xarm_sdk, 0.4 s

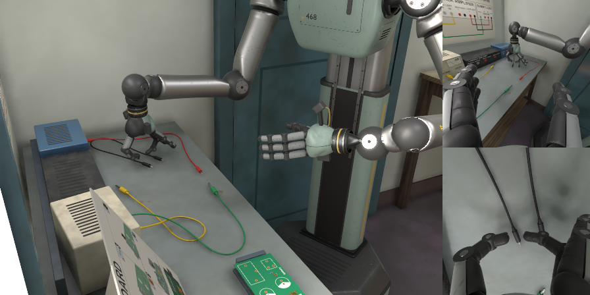R 544 -381 27, -3 0 -100, -99 15 3, 21, tips 0 -20 129, 23 101 131, 0 19 131, -23 103 129. L 463 66 207, 15 -97 -17, -99 -15 0, 126, tips 0 76 145, 23 -74 147, 0 -74 147, -23 -74 147. Base. Camera 1330 614 691, -68 -58 -45, -65 76 0
right.set_servo_cartesian([544.4, -380.7, 26.9, 178.4, -0.3, -98.6])
right.set_gripper_position(145)
right.move_thumb(0.0, -20.4, 128.9)
right.move_index(23.0, 100.7, 131.0)
right.move_middle(0.0, 18.8, 130.6)
right.move_ring(-23.0, 102.9, 128.8)
left.set_servo_cartesian([462.9, 66.2, 207.4, -178.9, -80.1, -82.4])
left.set_gripper_position(850)
left.move_thumb(0.0, 75.7, 144.9)
left.move_index(23.0, -74.1, 146.5)
left.move_middle(0.0, -74.1, 146.5)
left.move_ring(-23.0, -74.1, 146.5)
base.move(0.0, 0.0, 0.0)

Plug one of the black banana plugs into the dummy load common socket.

right.set_servo_cartesian([546.5, -374.3, 21.1, 178.4, -0.1, -99.4])
right.move_thumb(0.0, -20.3, 129.0)
right.move_index(23.0, 102.5, 129.3)
right.move_middle(0.0, 18.7, 130.6)
right.move_ring(-23.0, 102.9, 128.7)
left.set_servo_cartesian([462.7, 66.2, 207.6, -179.2, -80.2, -82.1])
base.move(0.2, 0.1, 0.0)
